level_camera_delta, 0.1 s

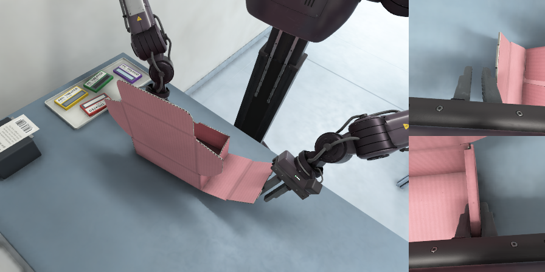R -76 704 523, -12 91 -40, -83 13 54, 9. L 246 642 313, -52 84 -17, -77 -37 51, 14. Base. Camera 732, 11 79 60, 99 -13 0

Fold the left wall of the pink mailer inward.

R502501498505500507491 L485491510500500500501 B500500500
